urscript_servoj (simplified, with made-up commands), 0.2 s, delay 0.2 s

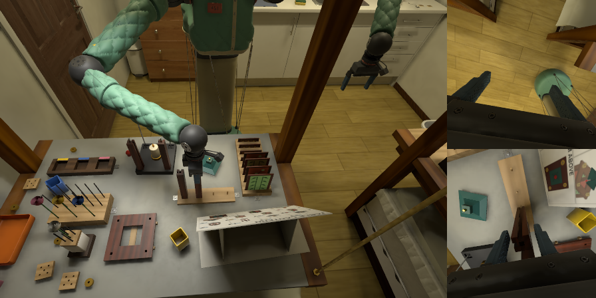R joints 70 39 -81 92 -106 87 -34, 828 -175 181, 0 0 -100, 100 -6 0, 46. L joints 17 108 -39 126 91 -62 27, 478 598 284, 0 0 -100, 0 -100 0, 110. Torso joints 830. Base. Camera 1317 -161 937, -62 10 -78, 12 99 3
right: servoj([1.2201, 0.6767, -1.4137, 1.6117, -1.8500, 1.5119, -0.5917])
right: rq_move(149)
left: servoj([0.2887, 1.8831, -0.6823, 2.2013, 1.5969, -1.0872, 0.4766])
left: rq_move(0)
set_torso([0.830])
set_base([0.000, 0.000, 0.0000])

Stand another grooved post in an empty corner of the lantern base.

right: servoj([1.2210, 0.6774, -1.4138, 1.6126, -1.8491, 1.5137, -0.5916])
right: rq_move(226)
left: servoj([0.2885, 1.8826, -0.6817, 2.2013, 1.5967, -1.0880, 0.4770])
set_base([0.000, 0.000, 0.0003])
